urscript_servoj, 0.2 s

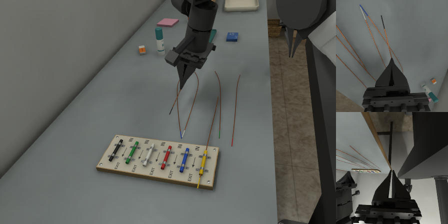R joints 6 -23 151 41 43 -74, 223 -184 880, 4 74 -67, -100 8 3, 4. L joints 43 55 52 60 98 -53, 476 -6 860, 25 -5 -97, 96 -7 26, 0. Camera 290 520 1214, 32 -72 -61, -94 -33 -10
servoj([0.1109, -0.3980, 2.6348, 0.7218, 0.7439, -1.2837]) # right
rq_move(243) # right
servoj([0.7472, 0.9536, 0.9154, 1.0511, 1.7100, -0.9189]) # left
rq_move(255) # left

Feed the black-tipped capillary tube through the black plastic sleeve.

servoj([0.6938, 0.9683, 0.8964, 0.9397, 1.7996, -0.9261]) # left
